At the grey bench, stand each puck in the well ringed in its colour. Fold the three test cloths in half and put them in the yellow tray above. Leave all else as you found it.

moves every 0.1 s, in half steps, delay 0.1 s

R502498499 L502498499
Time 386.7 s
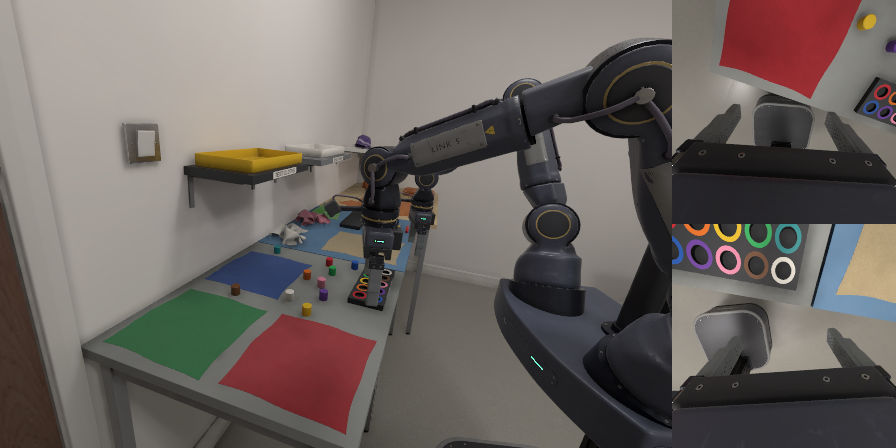C518 R572592485500600500507500600110e624476472 L522575385500600500507500600110e581484343

L503492493501502502500
L503480486502504503500
L503464476504508507500
L502450467504512509500
L504438459506516513500
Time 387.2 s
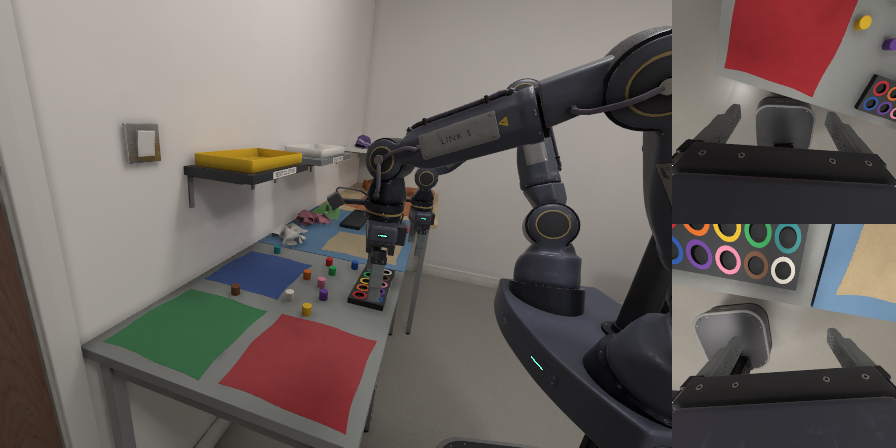C518 R572592485500600500507500600110e624476472 L523570382497600502511498599110e583482340

L504426452507520514500
L505418446507522514500
L506412443508522516500
L505414446508522516500
L505410446508522516500
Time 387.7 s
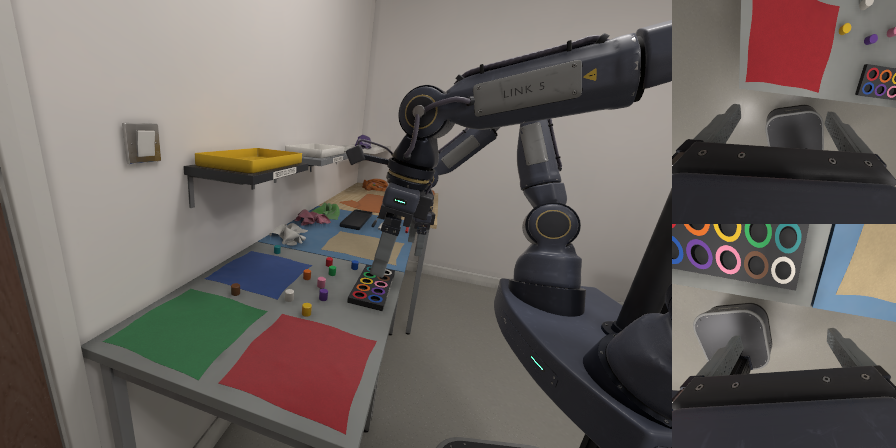C518 R572592485500600500507500600110e624476472 L523550369484598510529495595110e596475326

L505414446507522514500
L506410443508522516500
L505412446508522516500
L507412445508522516500
L507412445508522516500
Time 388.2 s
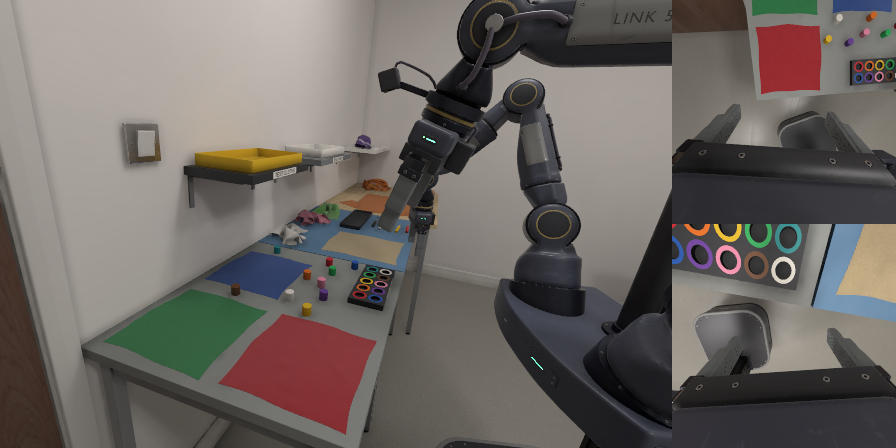C518 R572592485500600500507500600110e624476472 L524527355474594522549494587110e611472313

L507412445508522516500
L506412448508522516500
L506412448508522516500
L507416450507520517500
L507424452507518514500
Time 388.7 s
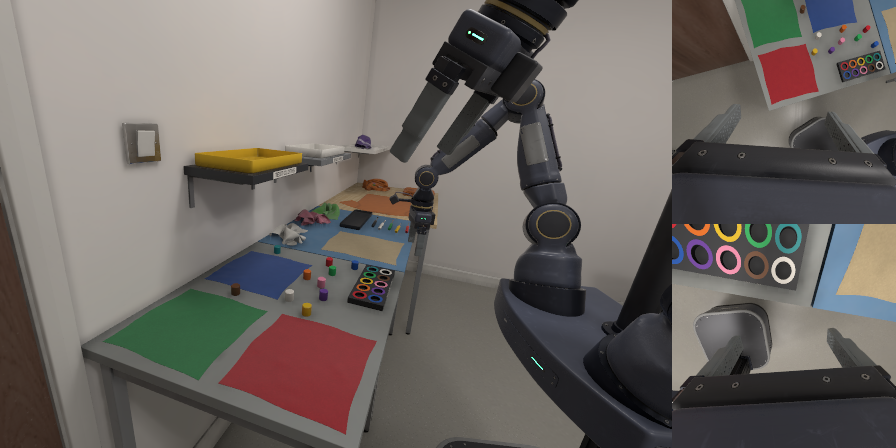C518 R572592485500600500507500600110e624476472 L526505341466587534566496575110e620471308

L507432460506516513500
L505446468504514509500
L503460476503510508500
L502474484503506505500
L502484489
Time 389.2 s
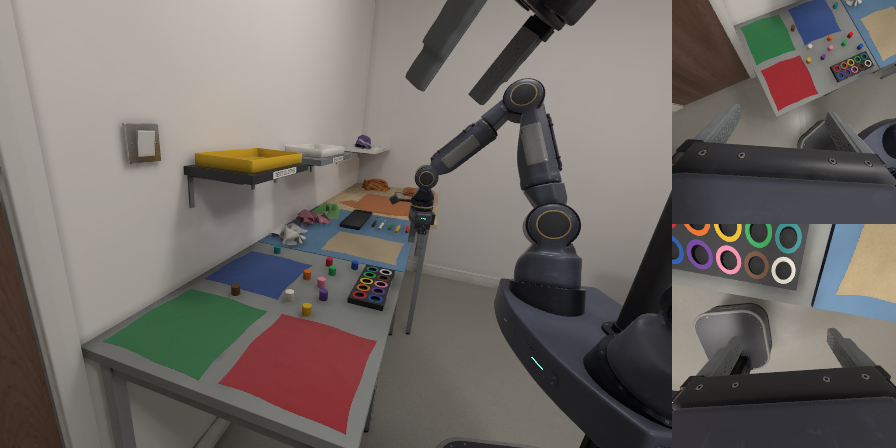C518 R572592485500600500507500600110e624476472 L527490333462582542575500566110e621471307

hold
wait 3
L503498501
L504498499
hold
hold
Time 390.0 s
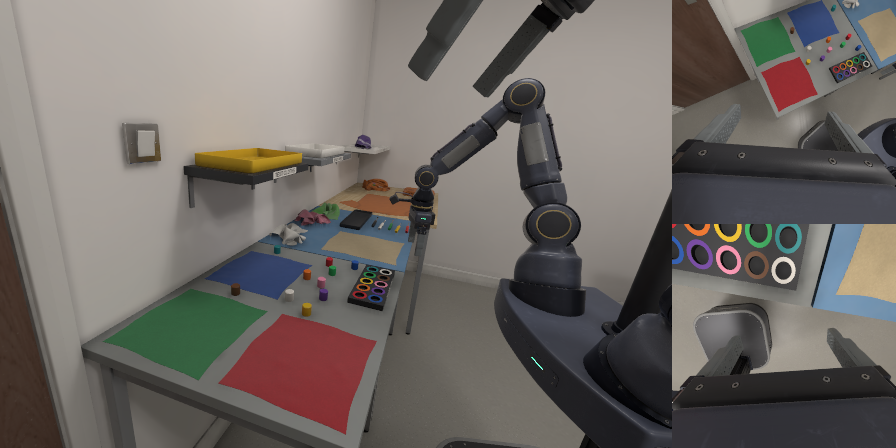C518 R572592485500600500507500600110e624476472 L527489332462582543575500566110e621472307

L503498501
hold
B501499499
B507496495
B518490487
B531483477
B541476469
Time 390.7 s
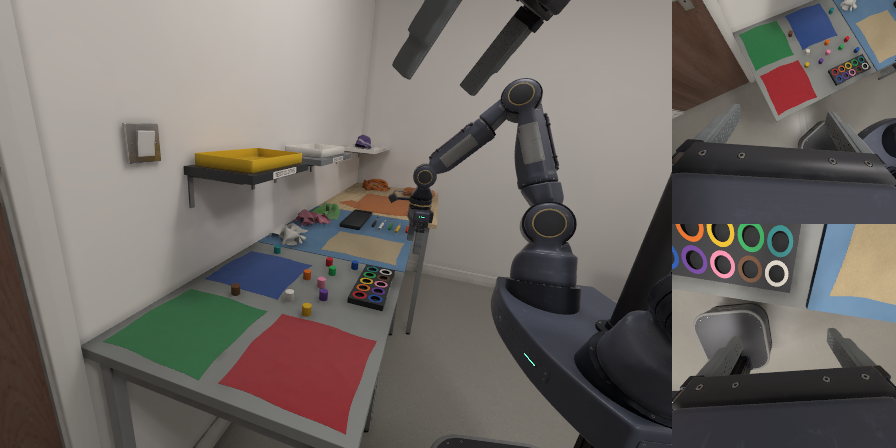C518 R571591489500600500509500600110e623476474 L522489337463582544577500564110e617472309

B548471464
B553468460
B555467458
B554468458
B549471462
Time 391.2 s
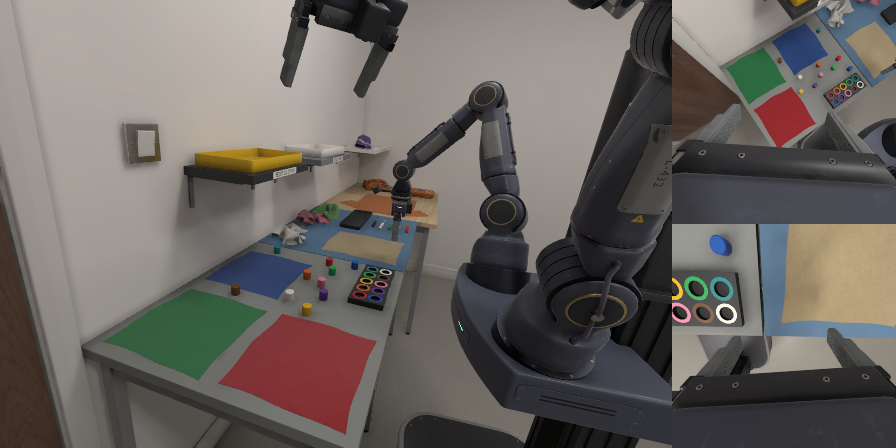C518 R561592518500600500523500597110e612476494 L492489374470582548585500553110e584472332

B544474467
B534480474
B521488484
B509495493
hold
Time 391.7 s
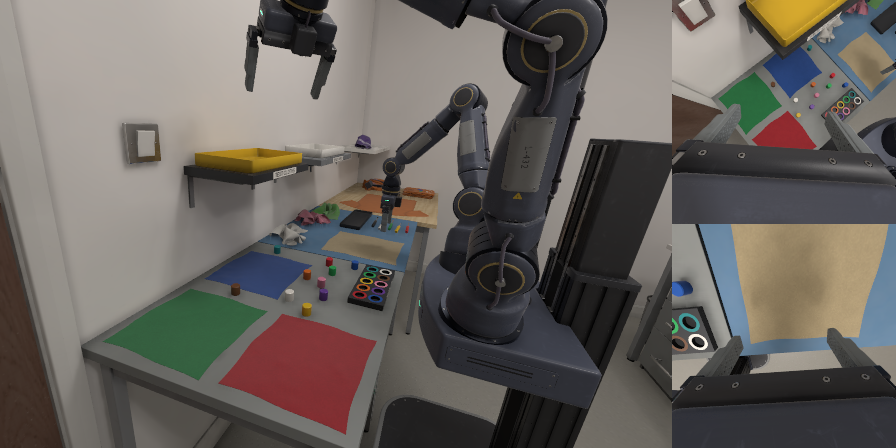C518 R557592538500600499532500595110e605476511 L475489402475582551589500545110e561472352

hold
hold
hold
hold
hold
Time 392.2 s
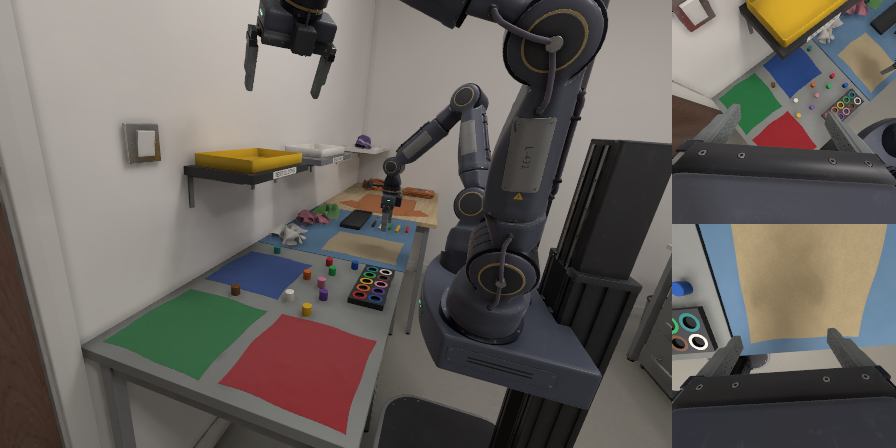C518 R557592537500600500532500595110e605476512 L475489401475582551589500545110e560472353

R496500491500496500492
R488502482500490500484
R478504471500484500500
R473506463500478500476
R465508454500472500500
R459508446500470500485
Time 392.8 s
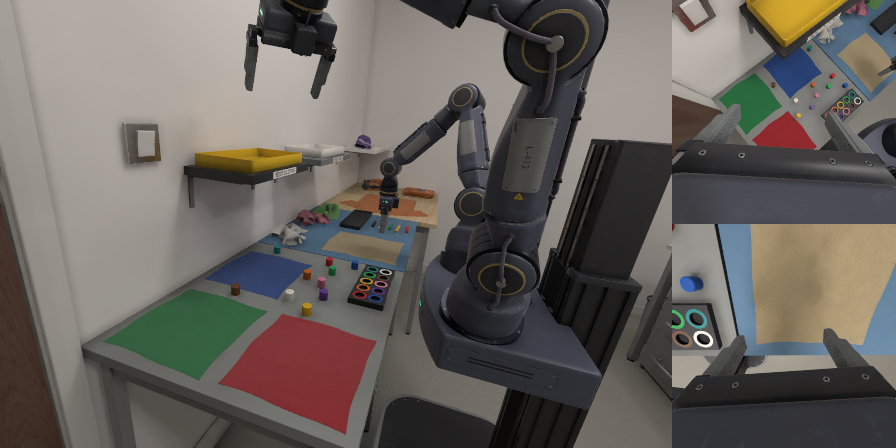C518 R553593532500600500522500598093e602477512 L475489401474582551589500545110e560472353

R457510442501468502500
R453510440501466502492
R453510440500464500500
R454508442500466500492
R459510446498466501500
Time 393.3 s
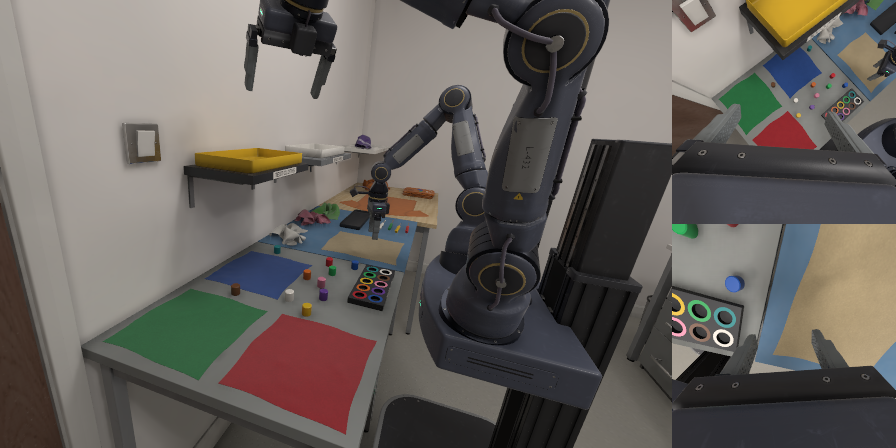C518 R541596518501600500492500600070e593479513 L475489401474582551589500545110e560472353

R462510451498466501492
R469512456498464501500
R474512464501468502492
R475520466501476502500
R471528464500484500500
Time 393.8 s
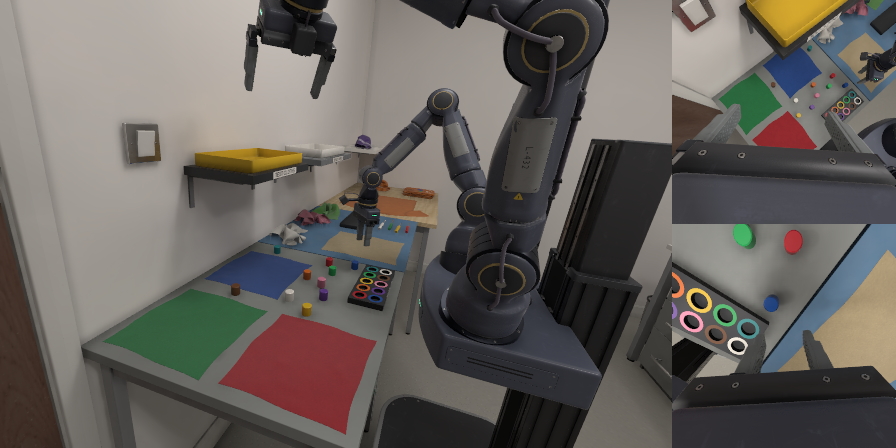C518 R532599506500600500462500593046e584482513 L475489401474582551589500545110e560472353

R477536469
R485538481
R495534489
R499524496
R502510499
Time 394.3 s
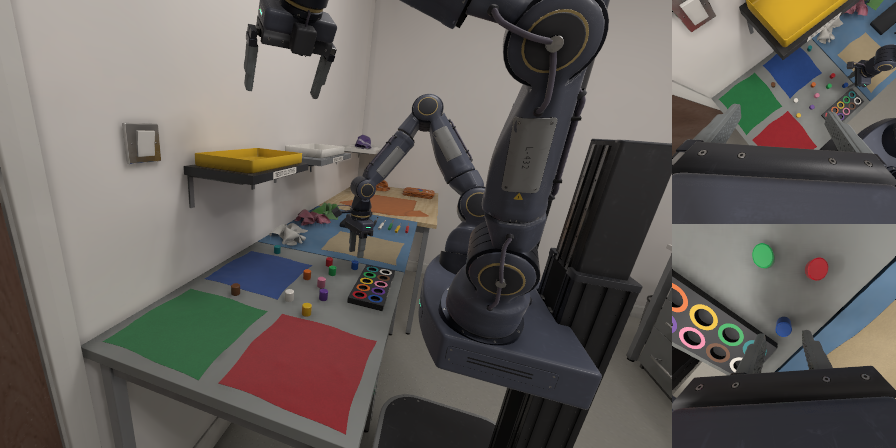C518 R527608499500600500456500590046e572487513 L475489401474582551589500545110e560472353

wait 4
R503498501
hold
hold
hold
R502506499
R503514501
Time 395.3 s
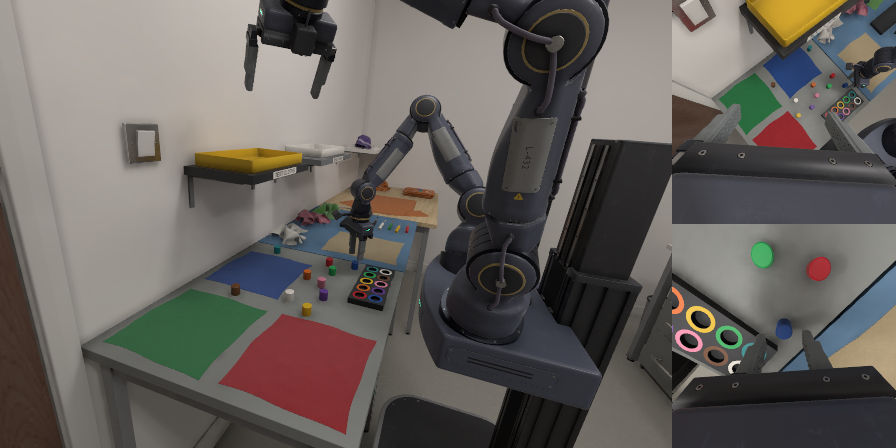C518 R527609499500600500456500590046e572487513 L475489401474582551589500545110e560472353

R503522501
R501526502
R500528500
R500524500
R502518499
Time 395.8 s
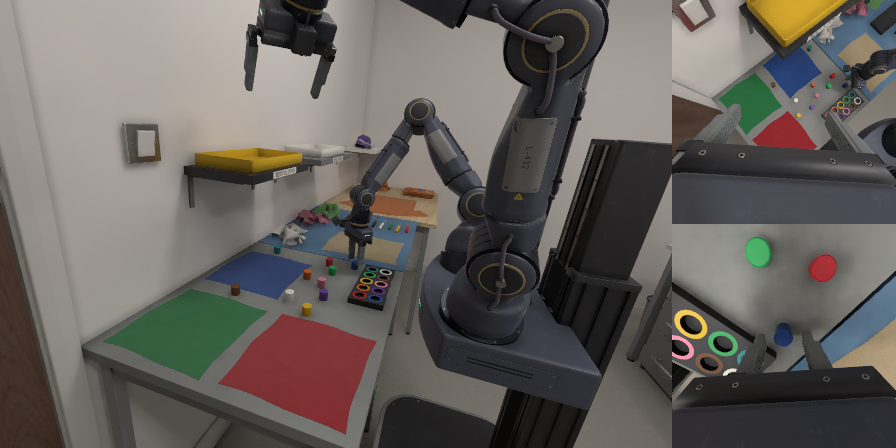C518 R527615499500600500456500590046e567490513 L475489401474582551589500545110e560472353

R502512499499500503500
hold
hold
R501498502
R501498502500500500472
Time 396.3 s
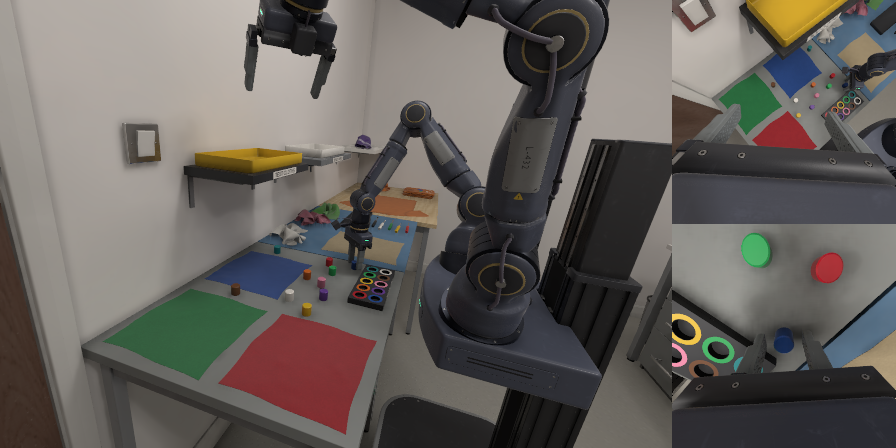C518 R527618499499600500456500590046e565492513 L475489401474582551589500545110e560472353

hold
hold
hold
hold
hold
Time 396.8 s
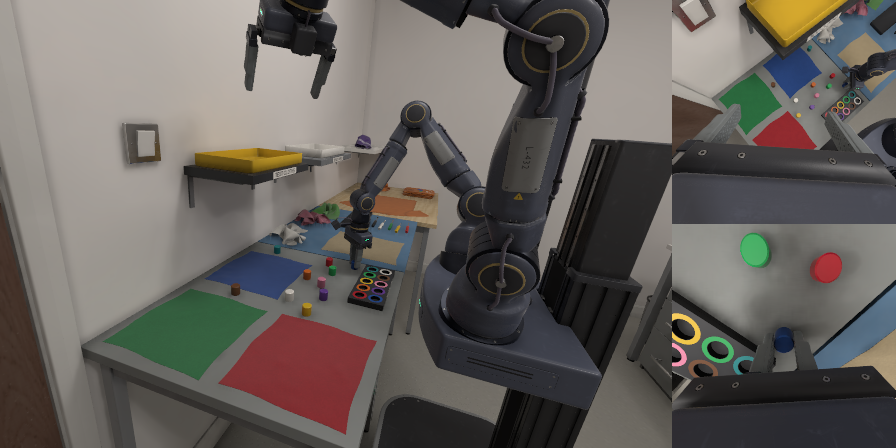C518 R527618499499600500456500590024e565492513 L475489401475582551589500545110e560472353

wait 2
R502484499
R503468498
R503450493502500499500
R505442482
R510450453
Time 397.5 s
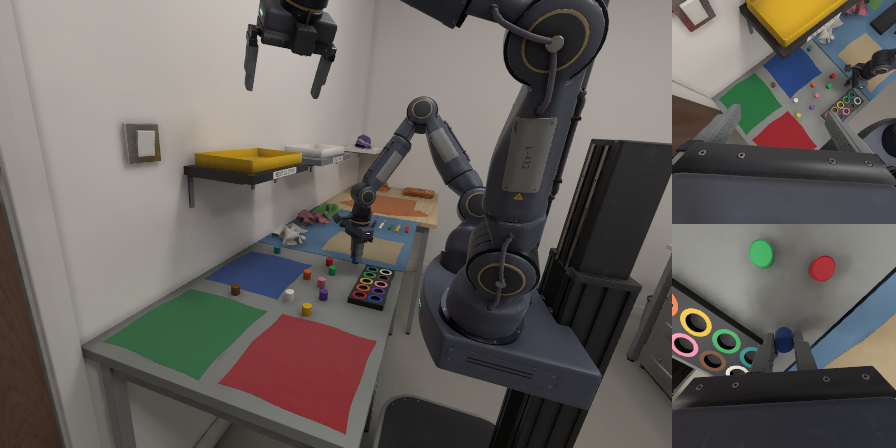C518 R527611499500600500456499590024e569489513 L475489401475582551589500545110e560472353

R517466424
R521482405
R523492396
R523500396
R521500395e471498452
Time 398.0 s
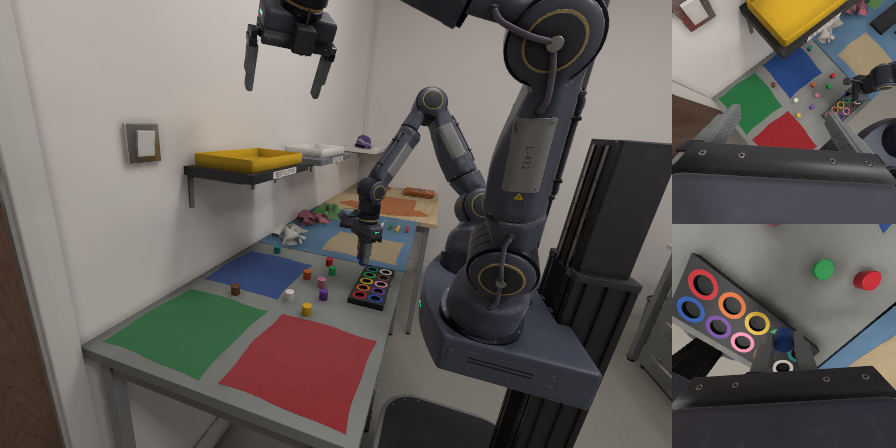C518 R531604477500600501456499590024e571482503 L475489401474582551589500545110e560472353

R523500394
R523500396
R522504406
R520510417
R515522440
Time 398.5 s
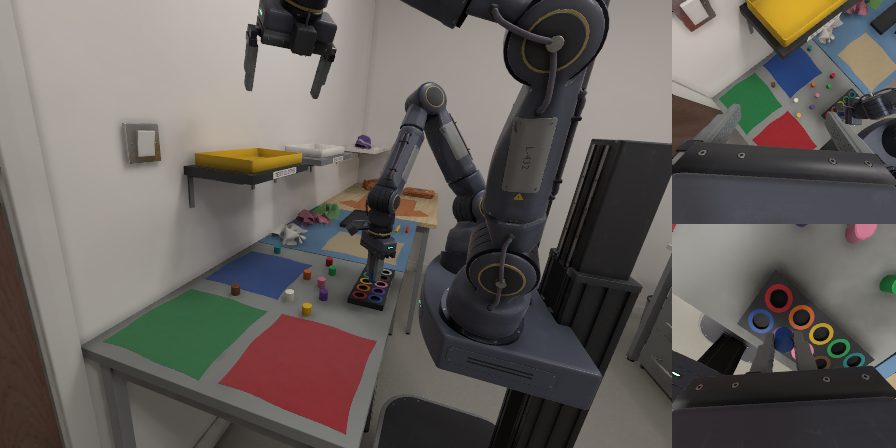C518 R536605451500600501456499590024e564482488 L475489401474582551589500545110e560472353

R510532460
R505530482
R502522496
hold
hold
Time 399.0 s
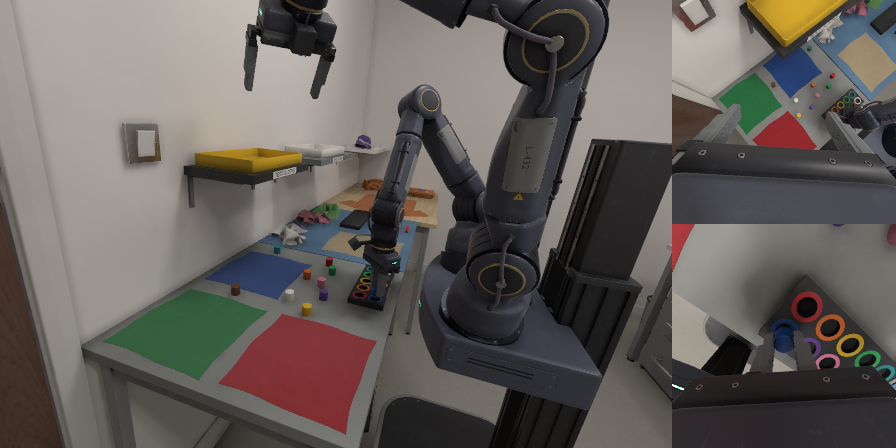C518 R538612444500600501456499590024e557485478 L475489401475582551589500545110e560472353

hold
R501502502
R501506502
R500510500497498499500
R500512500
R501512502500500500500
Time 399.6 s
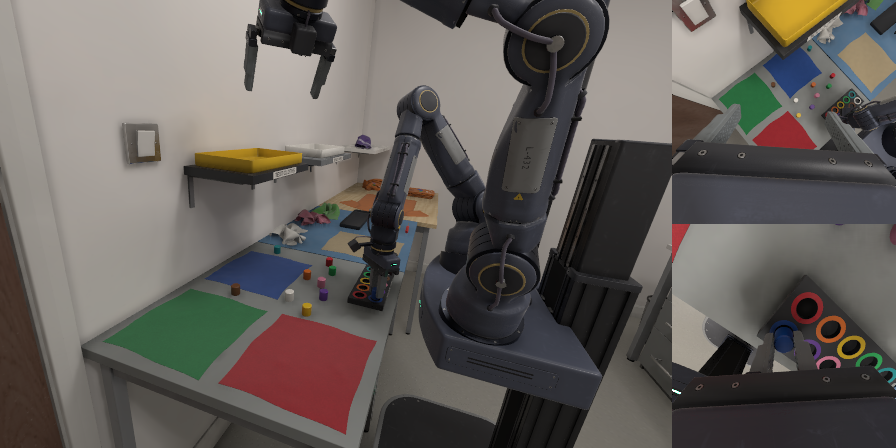C518 R538613444500600500455500590024e556486477 L475489401475582551589500545110e560472353

R503510501
R503506501
R503504501
hold
hold
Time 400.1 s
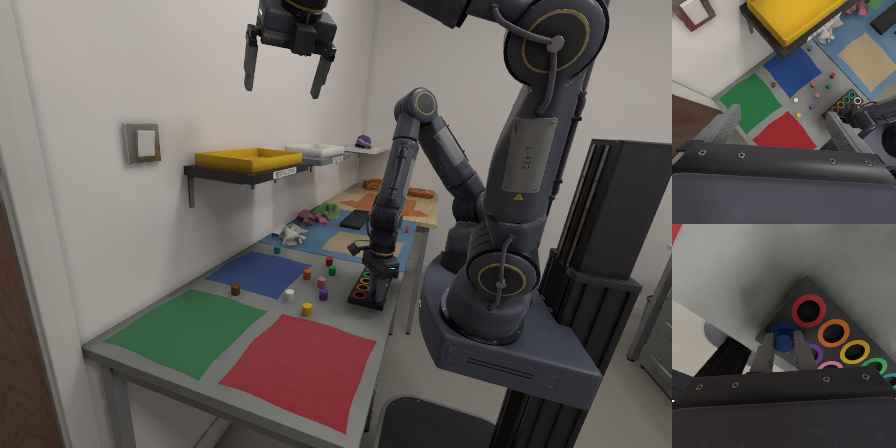C518 R538616444500600500456500590024e554487476 L475489401475582551589500545110e560472353

hold
R501500502500500500514
hold
hold
hold
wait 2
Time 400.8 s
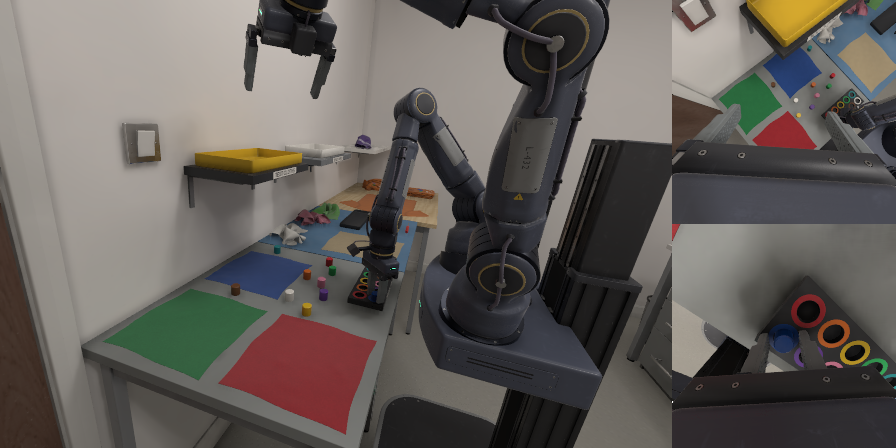C518 R538616444500600500455500590038e554487476 L475489401475582551589500545110e560472353

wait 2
R503494501 L503494501
R503482501e499484503 L503482501e498484501
R503464501e499466503 L504464502e498466501
R500450500e502454503 L504450502e497454502
R502448499e506452506 L503446501e495456503
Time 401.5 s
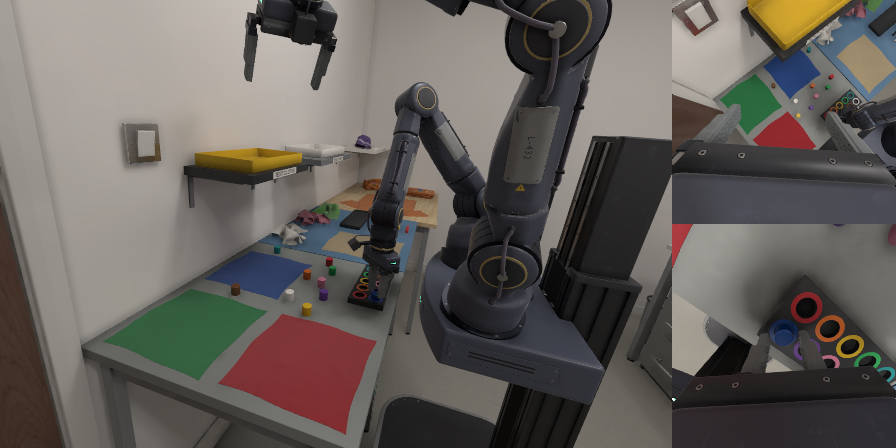C518 R538611444500600500456500590038e555484476 L475484401475582551589500545110e560468353

R500452500e503454505 L503450501e496458501
R501456502e501456502 L503454501e497458499
R501460502e497460499 L503460501e500458500
R503470501e490464492 L504470502e503456498
R503486501 L504486502
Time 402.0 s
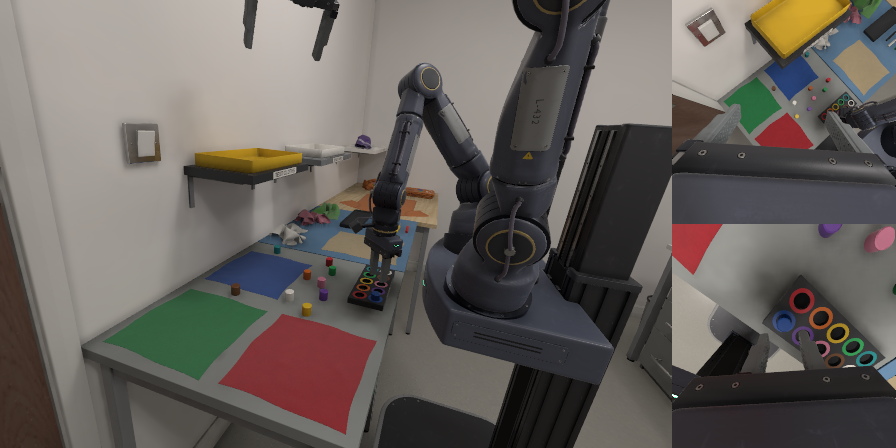C518 R538599444500600500455500590038e555472477 L475473401475582551589500545110e559457353

L503496501
hold
hold
hold
R493500512499504503503
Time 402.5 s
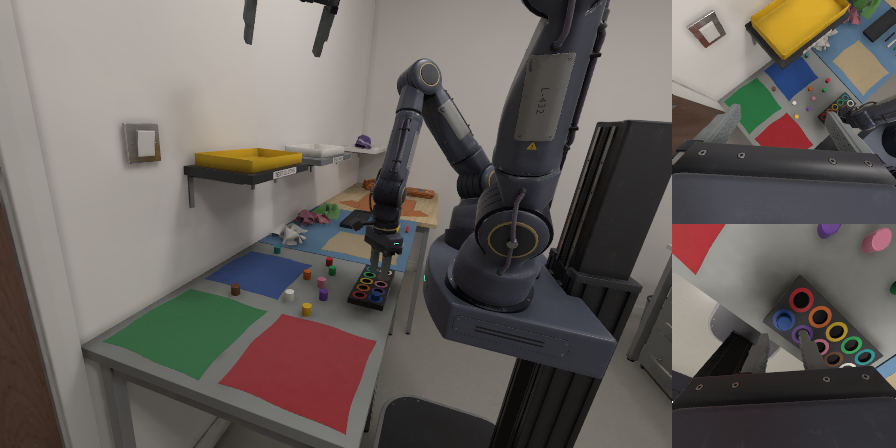C518 R538598444500600500456500590038e554470476 L475472401475582551589500545110e560454353

R483502525499508506504
R473502539498512508500
R465504549498516511506
R455504563498520516500
R448506573499522517500
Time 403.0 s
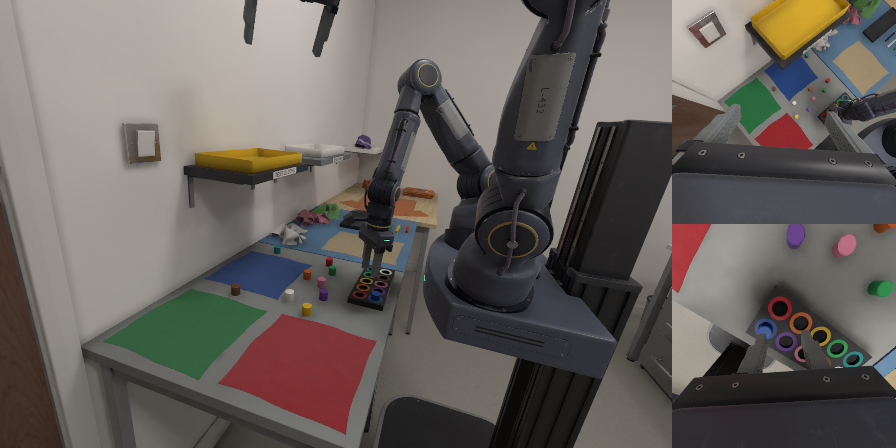C518 R531599453494600499465499594044e555470479 L475472401475582551589500545110e560454353

R444506578499524517500
R441506582498526518500
R441506585498526518500
R441506582499526517503
R440508583499526517500
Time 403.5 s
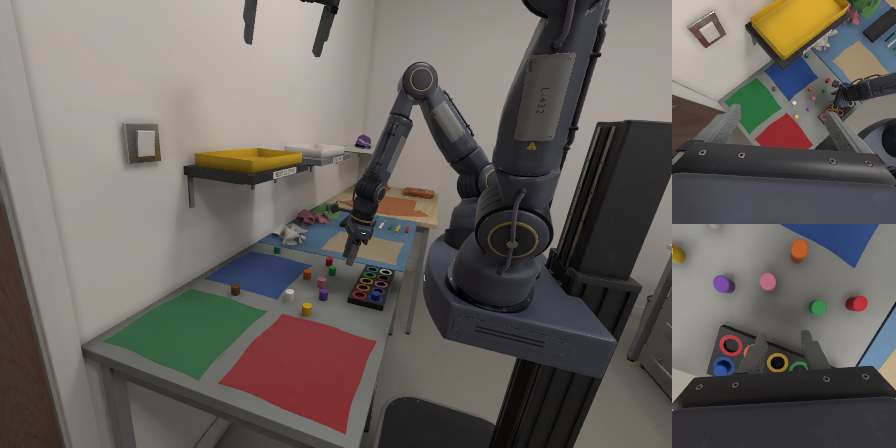C518 R516601474479598501487497599044e555470483 L475472401474582551589500545110e560454353

R441506582499526520500
R441506582499526520500
R441506577499528520500
R442506572499528520500
R444508564499528520500
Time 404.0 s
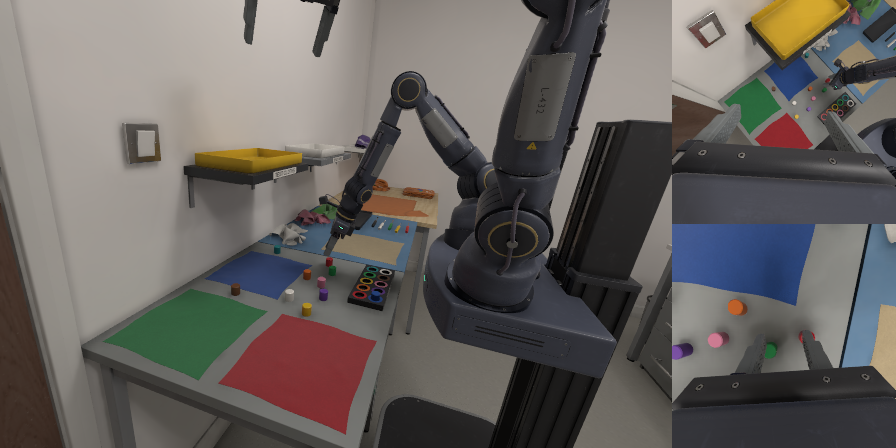C518 R502604492465594506509497600047e550475485 L475472401474582551589500545110e560454353

R442510560499522517500
R439514560499516513500
R433518559500510507500
R427522556502508506500
R425524542502506506500
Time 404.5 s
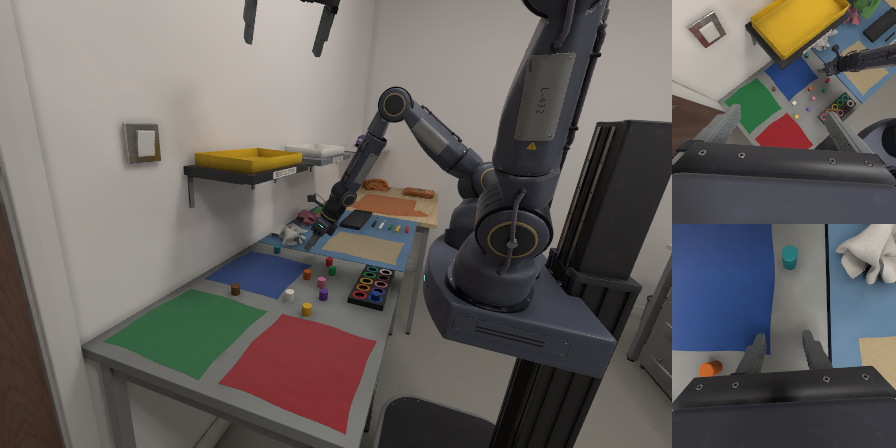C518 R483608510455588512527501596047e543484490 L475472401474582551589500545110e560454353

R430524532501506504500
R442520521502504503500
R453516516502504503500
R468512509
R480506506499502503500
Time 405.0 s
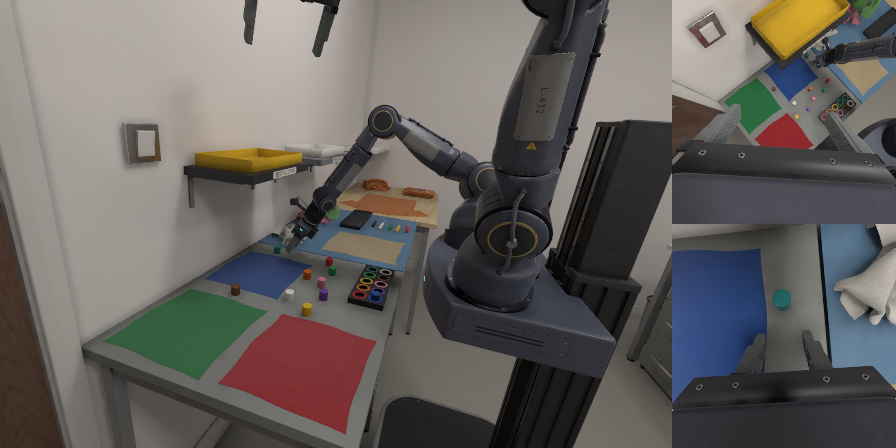C518 R467614517453587515532500595047e539497499 L475472401474582551589500545110e560454353

R492502503
hold
hold
hold
R495500503
R489502505
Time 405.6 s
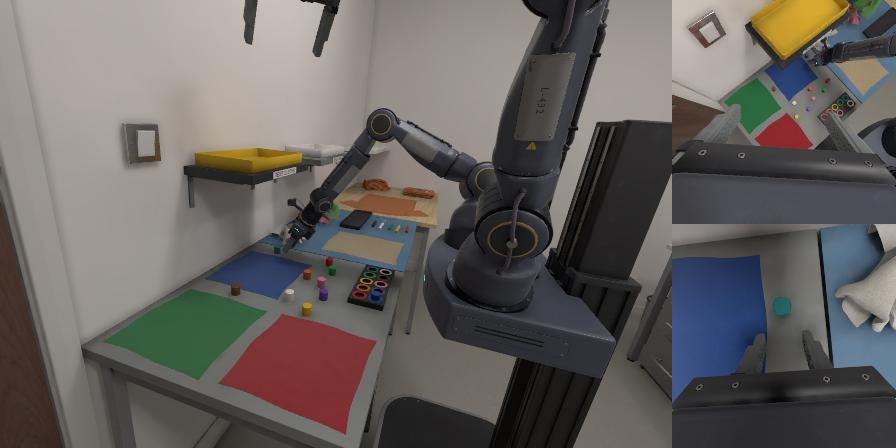C518 R465614518452587515532501595047e538499501 L475472401475582551589500545110e560454353

R481504508502500499500e500522522
R477504508e499526524
R472506512e498532526
R470506513e497532521
R471504510e496534519
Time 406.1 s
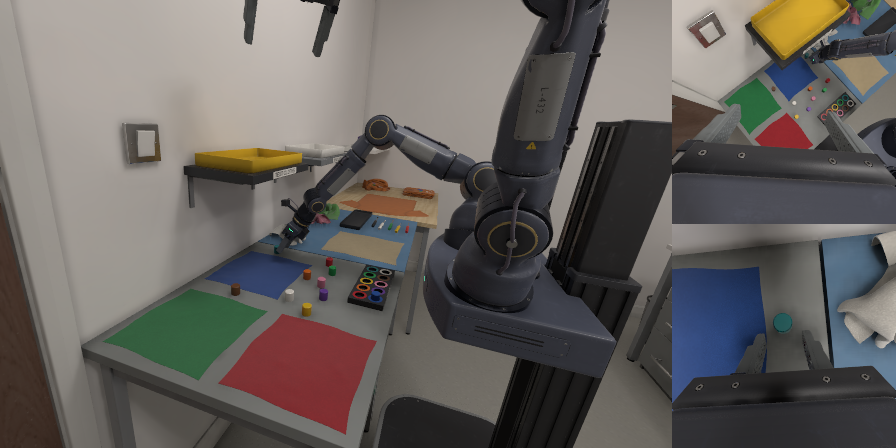C518 R459616520453587516532500595047e538504505 L475472401475582551589500545110e560454353

R477504508e497528514
R484502505e498520508
R492502503e498514504
R497498502e498510504
Re498504501
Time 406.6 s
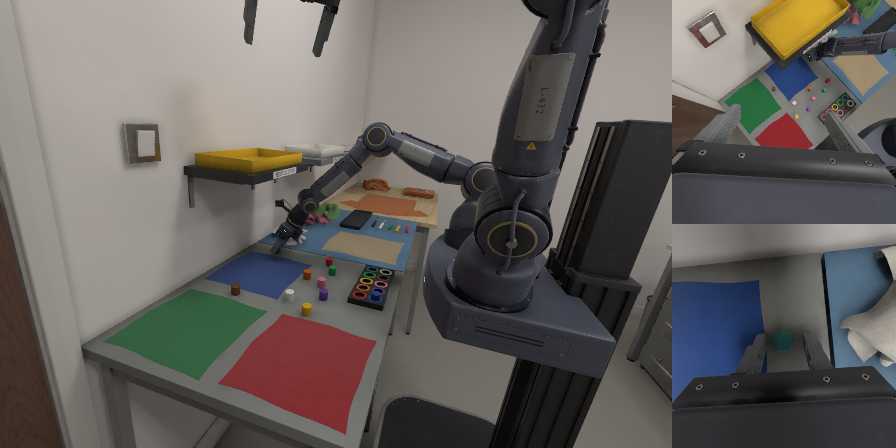C518 R454617522453587516532500595047e537510509 L475472401474582551589500545110e560454353

hold
R502498499501500502472
hold
hold
hold
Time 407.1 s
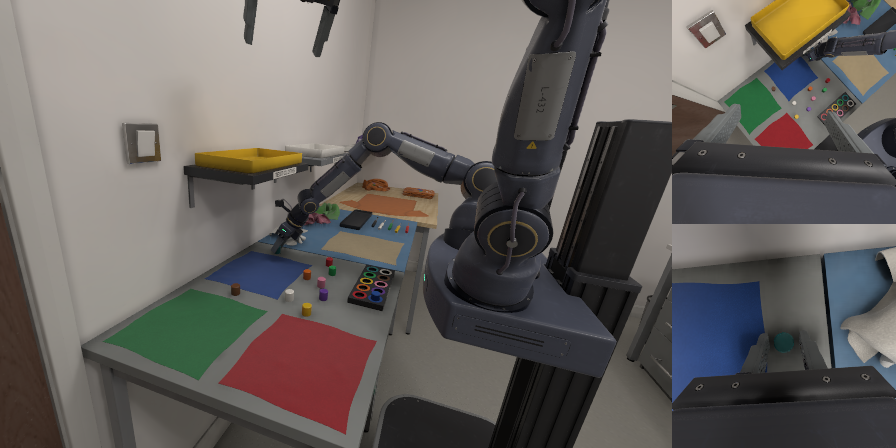C518 R454617522452586516532500595031e537510508 L475472401475582551589500545110e560454353

hold
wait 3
R511488495499500498500
R523480492
R539474486
R554476481
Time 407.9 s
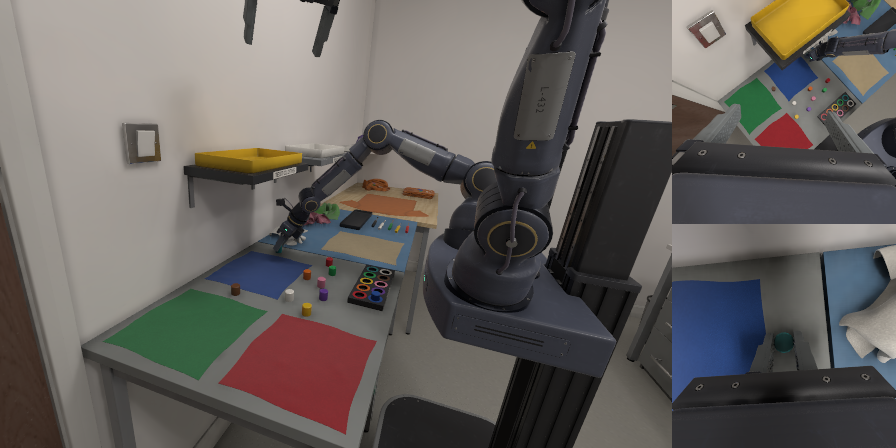C518 R456615521453587516532500595023e538507508 L475472401475582551589500545110e560454353

R570472475
R582472472
R590470469
R592472468
R592476468
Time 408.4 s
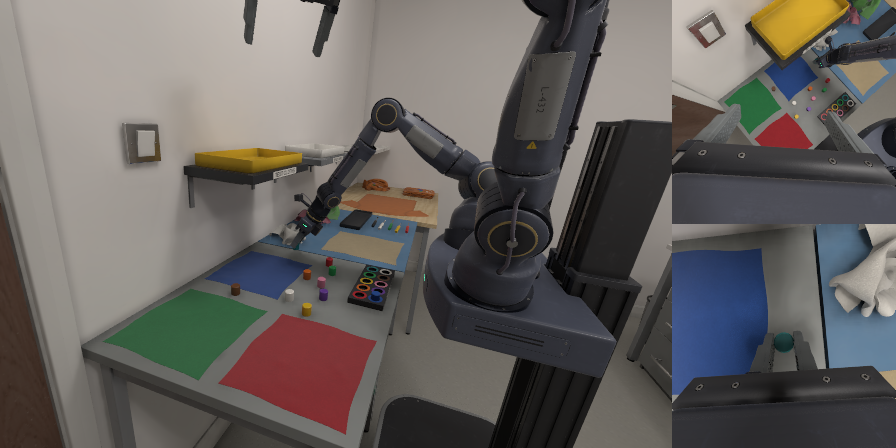C518 R474608515453587516532500595023e540490493 L475472401475582551589500545110e560454353

R593480470e509464405
R596486468
R596490468
R596496468
R594500469
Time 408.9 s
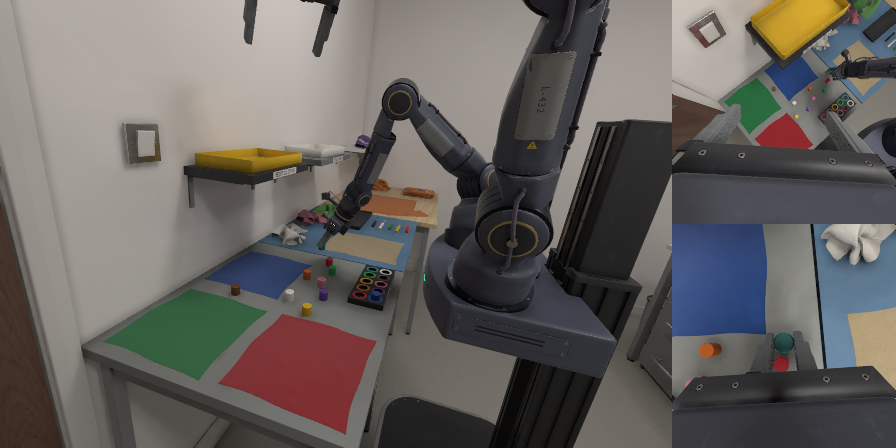C518 R498604506453587516532500595023e543481470 L475472401475582551589500545110e560454353

R596500468e506506433
R594500469
R596500468
R594500469
R588504470e492526455
